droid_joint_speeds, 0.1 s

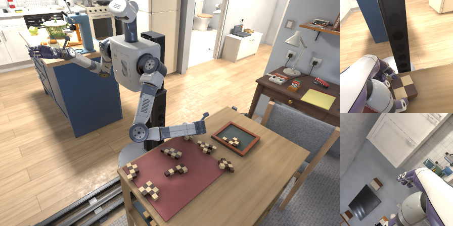R joints -15 38 34 138 -88 24 -131, 434 -286 463, 45 88 15, 80 -47 37, 96, tips 15 -12 123, 21 106 124, 4 106 125, -13 107 122, -28 104 102. L joints 45 18 132 116 -87 -96 133, -66 397 26, -43 -7 -90, -13 99 -2, 25, tips 15 -18 124, 15 -73 125, 6 -43 73, -10 -40 65, -21 -39 59. Torso joints 698. Base. Camera 720 955 883, -59 -55 -60, -71 71 5

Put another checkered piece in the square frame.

[0.00, 0.00, 0.00, 0.00, 0.00, 0.00, 0.00, 0.00, 0.000, 0.000, 0.000, 0.000, 0.000, 0.000, 0.000, 0.000, 0.000, 0.000, 0.000, 0.000, 0.000, 0.000, 0.000, 0.00, 0.00, 0.00, 0.00, 0.00, 0.00, 0.00, 0.90, 0.006, -0.040, -0.026, 0.008, 0.035, -0.024, 0.000, 0.000, 0.000, 0.000, 0.000, 0.000, 0.000, 0.000, 0.000, 0.000, 0.000, 0.000, 0.00]
